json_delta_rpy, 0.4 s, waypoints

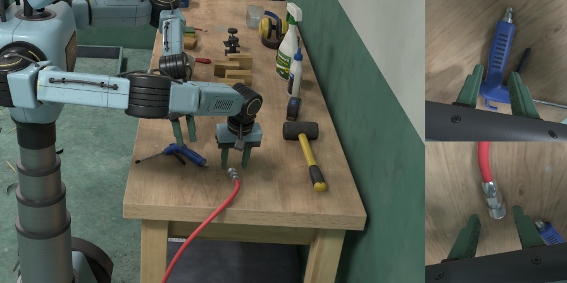R 549 -111 48, -2 16 -99, -98 -18 -1, 45. L 418 1 49, 23 -26 -94, -76 -65 0, 35. Camera 418 -1552 930, 4 87 -49, 100 -1 7

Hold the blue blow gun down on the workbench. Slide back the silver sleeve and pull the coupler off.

{"right": {"position": {"x": -0.2, "y": 0.1, "z": 64.9}, "rotation": {"roll": 0.0, "pitch": 0.1, "yaw": 0.1}, "grip": 0.54}, "left": {"position": {"x": -0.9, "y": 2.6, "z": 64.7}, "grip": 0.52}}
